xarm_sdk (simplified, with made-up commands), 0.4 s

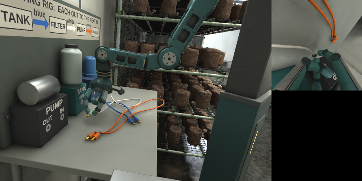R 310 354 45, -34 53 -78, -40 67 63, 22, tips 0 30 106, 10 6 154, -14 8 155. Base. Camera -246 669 333, 68 -67 -28, -68 -73 9
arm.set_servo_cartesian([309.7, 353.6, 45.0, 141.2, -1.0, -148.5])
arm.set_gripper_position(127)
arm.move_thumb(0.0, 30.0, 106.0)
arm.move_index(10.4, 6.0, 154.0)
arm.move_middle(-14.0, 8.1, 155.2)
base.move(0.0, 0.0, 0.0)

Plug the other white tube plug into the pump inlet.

arm.set_servo_cartesian([256.4, 418.4, 53.2, 140.7, -2.1, -149.4])
arm.set_gripper_position(42)
arm.move_thumb(0.0, 29.3, 105.8)
arm.move_index(-8.5, -4.8, 142.3)
arm.move_middle(7.4, -4.3, 142.7)
